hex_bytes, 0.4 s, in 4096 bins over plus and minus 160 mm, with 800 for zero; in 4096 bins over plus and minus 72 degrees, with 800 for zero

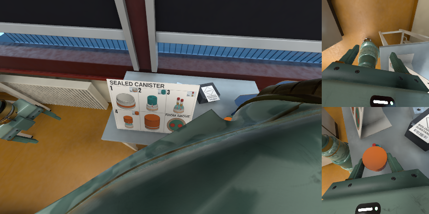R 350 517 191, -72 67 20, 27 0 96, 63. L -439 395 128, 0 100 0, 42 0 91, 89. Base. Camera 1477, 0 87 49, 100 0 0

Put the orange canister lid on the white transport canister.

87B80789780080080082C800800800800800800307800800800
